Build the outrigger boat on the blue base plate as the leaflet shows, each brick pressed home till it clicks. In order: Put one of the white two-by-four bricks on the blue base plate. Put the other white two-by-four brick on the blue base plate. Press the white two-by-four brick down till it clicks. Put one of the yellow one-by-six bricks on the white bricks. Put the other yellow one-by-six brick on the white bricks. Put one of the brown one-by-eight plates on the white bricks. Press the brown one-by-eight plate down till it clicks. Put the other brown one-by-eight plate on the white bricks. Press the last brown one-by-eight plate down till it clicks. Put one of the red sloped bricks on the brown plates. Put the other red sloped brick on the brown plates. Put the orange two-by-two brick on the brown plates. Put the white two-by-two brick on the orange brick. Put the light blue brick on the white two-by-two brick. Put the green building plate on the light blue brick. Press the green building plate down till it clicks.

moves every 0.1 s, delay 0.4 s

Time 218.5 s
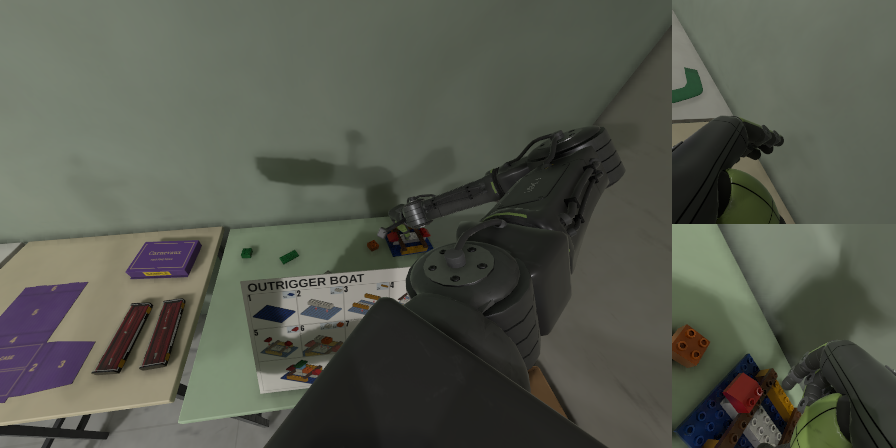C546 R552650386533593513462500593036t515511625i515582625m506543574r490540566l478539559e589549327 L368534285523537590597496477096t515512623i521394624m504394625r487393622l472396602e390584202 E450546

R485510494500495500500
R494505497
R499501498
hold
hold
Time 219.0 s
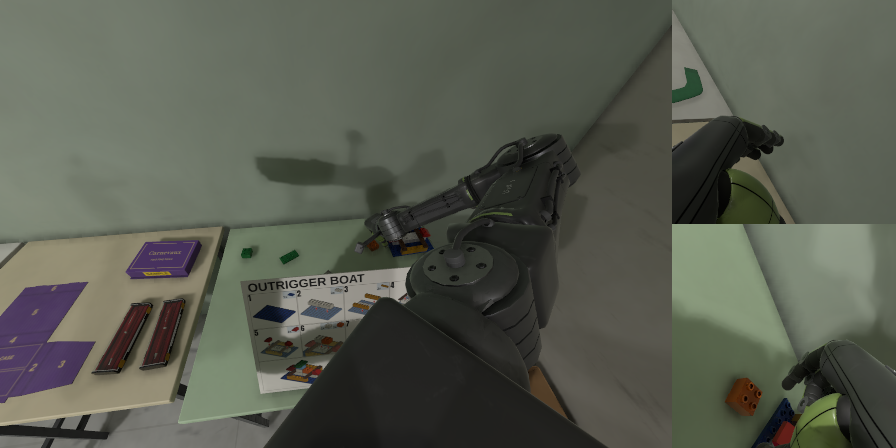C546 R536655381532593518452500588036t515511625i515582625m506543574r490540566l478539559e583555333 L368534285523537590597496477096t515512623i521394624m504394625r487393622l472396602e390584202 E450546

R498510504500499500500t500504500i500495500
R496520508
R496522507500499500500t500504500i500495500
R498519504t500504500i500495500
R500512500t500504500i500495500
R500505499t500504500i500495500
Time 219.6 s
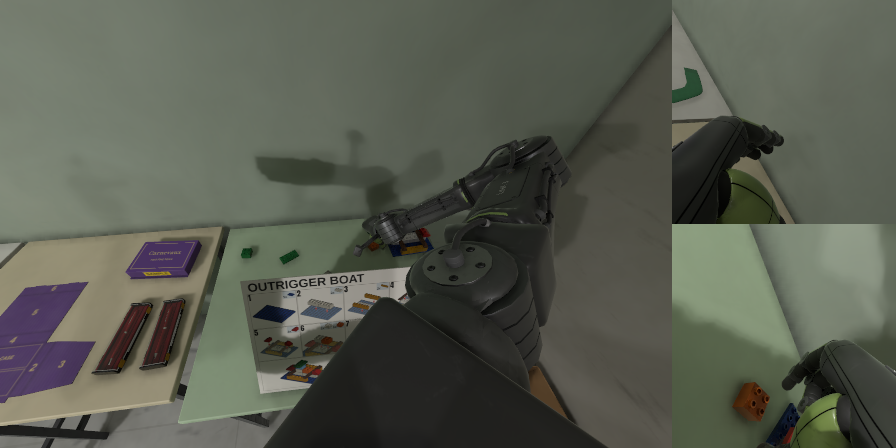C546 R535659382531593518451500587034t515513625i515580625m506543574r490540566l478539559e580558336 L368534285523537590597496477096t515512623i521394624m504394625r487393622l472396602e390584202 E450546

Rt500504500i500495500
Rt500505500i500495500
R500499499t500505500i500495500
Rt500505500i500495500
Rt500505500i500495500
